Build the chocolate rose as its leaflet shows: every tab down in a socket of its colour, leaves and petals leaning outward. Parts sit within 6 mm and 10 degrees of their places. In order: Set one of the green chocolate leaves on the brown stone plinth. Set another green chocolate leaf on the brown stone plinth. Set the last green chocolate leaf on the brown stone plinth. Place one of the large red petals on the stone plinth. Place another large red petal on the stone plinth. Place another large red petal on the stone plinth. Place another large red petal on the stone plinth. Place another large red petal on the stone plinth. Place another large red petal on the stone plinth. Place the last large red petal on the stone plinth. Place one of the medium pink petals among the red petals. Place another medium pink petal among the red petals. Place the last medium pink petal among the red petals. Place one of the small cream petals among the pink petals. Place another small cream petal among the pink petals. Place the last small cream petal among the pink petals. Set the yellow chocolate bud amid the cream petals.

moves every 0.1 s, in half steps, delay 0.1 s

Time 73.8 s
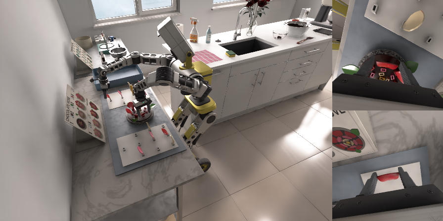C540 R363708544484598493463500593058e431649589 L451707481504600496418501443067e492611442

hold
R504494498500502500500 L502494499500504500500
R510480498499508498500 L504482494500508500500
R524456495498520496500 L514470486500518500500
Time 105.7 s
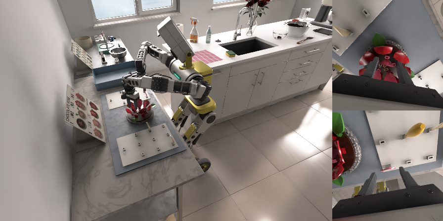C540 R443701553500600500463500593064e451643625 L431697487497600496415500553049e484623443

R500502500500500500500 L500510500
hold
hold
R500506500 L500502500
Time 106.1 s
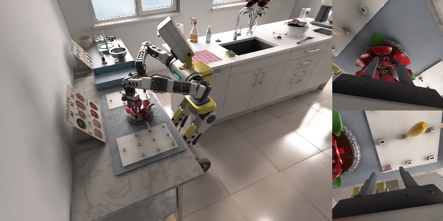C540 R443702553500600500463500593064e451643625 L431700488497600497415499553049e484624443

R500514500 L500504500
R500528500 L500508500
R500536500 L500510500
R500532500 L500512500
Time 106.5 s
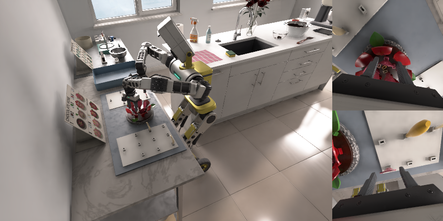C540 R443705553500600500463500593064e451644625 L431701488497600496415499553049e484624443

R500520500 L500514500
L502514499
R500502500 L502510499
L500506500
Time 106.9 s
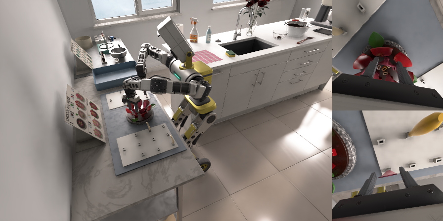C540 R443710553500600500463500593064e450646625 L431704488497600496415499553050e483626443

hold
hold
R500500500500500500483
hold
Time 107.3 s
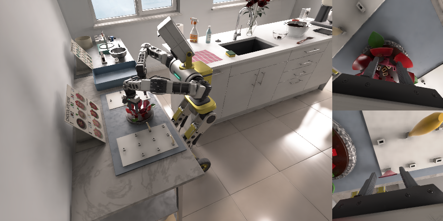C540 R443710553500600500463500593064e450646625 L431704488497600497415499553049e483626443

hold
R500500500500500500495
hold
R500494500
R500488500
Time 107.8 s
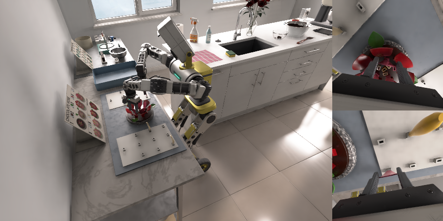C540 R443710553500600500463500593050e450646625 L431704488497600496415499553049e483626443

R500482500
R499480498
R497484499
R498490501
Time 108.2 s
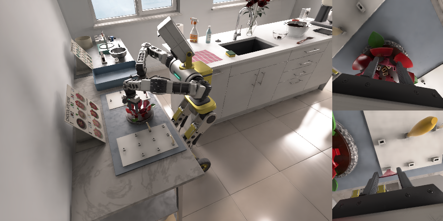C540 R443707553500600500463500593050e450645625 L431704488497600496415499553049e483626443

hold
R500498500
hold
hold
L500500500499500503510
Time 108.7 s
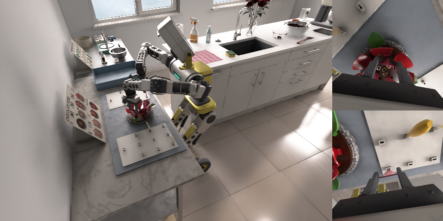C540 R443705553500600500463500593050e451644625 L431704488497600496415499553049e483626443

L500500500499500503505
L499500498500500500500
L500500500
R498494496 L502494499
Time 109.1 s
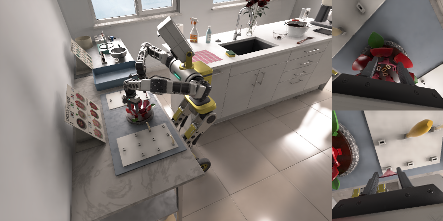C540 R443705553500600500463500593050e451644625 L431704487496600496415499553054e483626443

R497482488500504500500 L503482497500502500500
R491458473500510500500e483472475 L510470487500506500500
R485432452500516500500e472452453 L522460476501514497500
R477418429501524502500 L539462458501524497500
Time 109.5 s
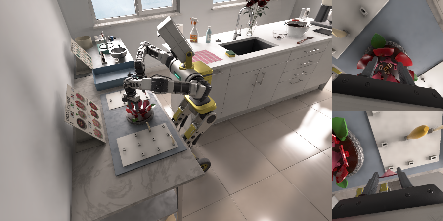C540 R441699549500600500468500595050e449642622 L433700486496600496417499556054e484624441

R470420406501532502500 L555478438501534497500
R465438389501538502500 L568494424501542497500e563494422
R462464382502542504500 L575500415502548495500e576500417
R463490383500542504500 L576500417502548495500e578506422
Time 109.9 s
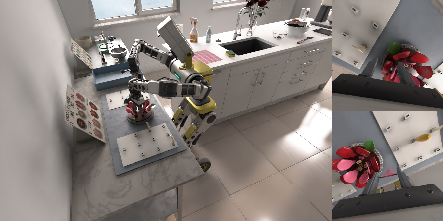C540 R434684528499600501492499600050e439630603 L445696472497600498435500576054e495621428

R466508391498540505500 L566502425500542496500
R469526409497532503500 L552506442501532497500
R475548430499524503500 L535514459501522497500
R483562455499516503500e491520452 L521518478501512497500
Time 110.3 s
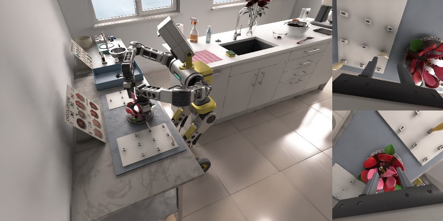C540 R427686507497600502519499598050e434626580 L458696457499600500459499591054e510623413

R491566478499510503500e492522475 L509518490499506498500
R495554493e494520490 L503512497
R497536499
R498518501
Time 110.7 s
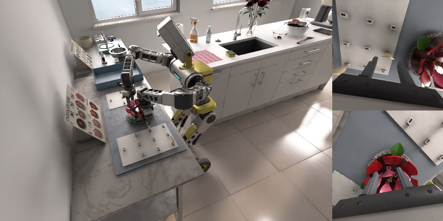C540 R426698502496600502525499597050e432631572 L460700455500600500463500593054e513625410

hold
hold
hold
R500502500 L498508501
R501504502 L500516500
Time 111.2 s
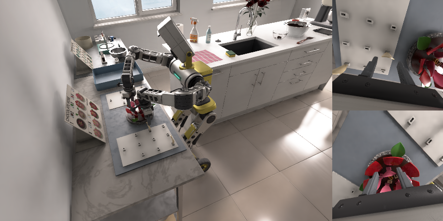C540 R425700502496600502525499597050e432632572 L460700455500600500463500593054e513626410

R501508502 L500528500
R498510501 L500536500498498501500
R500514500 L500532500
R500514500 L500520500
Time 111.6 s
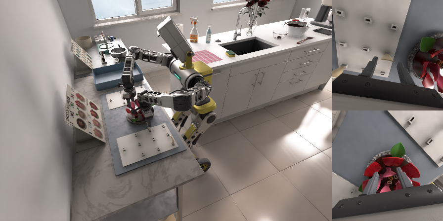C540 R425701502496600502525499597050e432632572 L460705455500600499463500593054e511628410

R500512500 L500510500
R500510500
hold
hold
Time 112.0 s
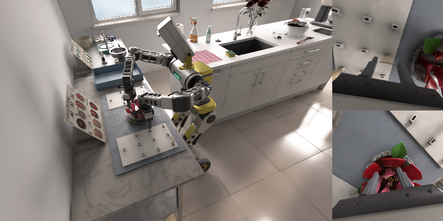C540 R425704502496600502525499597050e431634572 L460708455500600499462501593054e511629410

R500500500
L500498500500500500484
hold
L500500500
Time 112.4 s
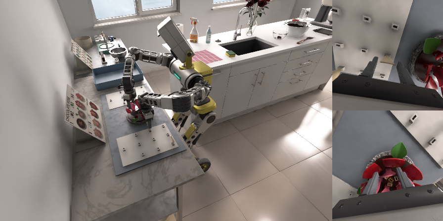C540 R425704502496600502525499597050e431634572 L460708455500600499462501593042e511629410

L500500500500500500495
L500498500
L500492500
L500486500e505488502
L498480501e505486502
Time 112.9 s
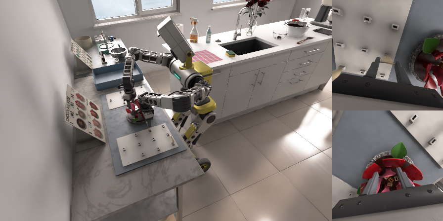C540 R425704502496600502525499597050e431634572 L460707455500600499462501593041e511629410

L498480501e503488503
L500486500
L499494498
hold
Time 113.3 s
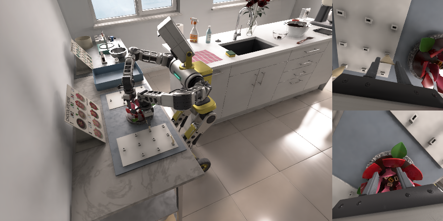C540 R425704502496600502525499597050e431634572 L460703455500600499462501593041e512626410

L500498500
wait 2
R500500500500500500510
R500500500500500500506
hold
